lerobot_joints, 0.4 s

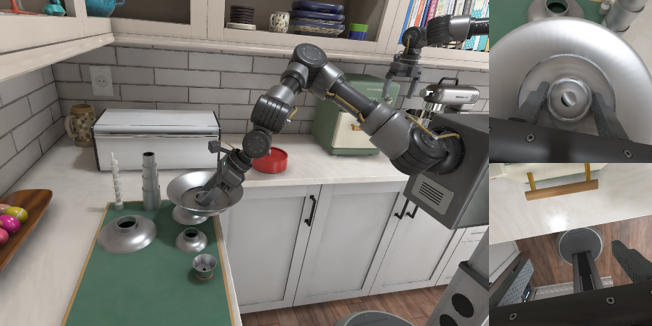R joints 158 -8 -136 87 -28 70 -162, 457 5 338, 0 0 -100, 0 -100 0, 110. L joints 123 32 90 116 50 -20 17, 193 791 104, 11 61 -79, 98 -18 -1, 59. Torso joints 706. Camera -456 883 532, 86 -26 -44, -25 -97 8
{"right_j1.pos": 158.4, "right_j2.pos": -8.4, "right_j3.pos": -135.7, "right_j4.pos": 86.7, "right_j5.pos": -27.8, "right_j6.pos": 69.9, "right_j7.pos": -162.2, "right_grip.pos": 100, "left_j1.pos": 122.6, "left_j2.pos": 32.2, "left_j3.pos": 90.4, "left_j4.pos": 116.0, "left_j5.pos": 49.6, "left_j6.pos": -20.1, "left_j7.pos": 17.5, "left_grip.pos": 54, "t1.pos": 705.8}

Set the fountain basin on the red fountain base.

{"right_j1.pos": 158.4, "right_j2.pos": -8.2, "right_j3.pos": -135.6, "right_j4.pos": 86.9, "right_j5.pos": -27.8, "right_j6.pos": 69.8, "right_j7.pos": -162.2, "right_grip.pos": 100, "left_j1.pos": 124.8, "left_j2.pos": 23.4, "left_j3.pos": 94.6, "left_j4.pos": 124.9, "left_j5.pos": 55.7, "left_j6.pos": -22.5, "left_j7.pos": 0.1, "left_grip.pos": 45, "t1.pos": 706.2}
